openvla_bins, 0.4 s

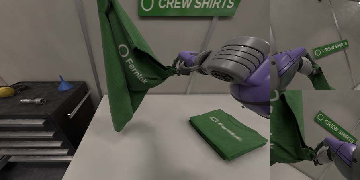R 186 -79 405, 0 39 92, -1 -92 39, 0, tips 17 55 120, 22 71 126, 5 38 120, -12 53 122. L -104 -376 242, 50 40 77, -14 91 -38, 0, tips 13 -42 125, 22 -50 126, 1 -51 126, -13 -47 121. Base. Head 0 32. Camera 1390, 0 -85 -53

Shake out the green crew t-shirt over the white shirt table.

128 128 128 128 128 128 0 128 128 128 128 128 128 128 128 128 128 128 128 128 128 128 128 128 128 0 128 128 128 128 128 128 128 128 128 128 128 128 128 128 128 128 128
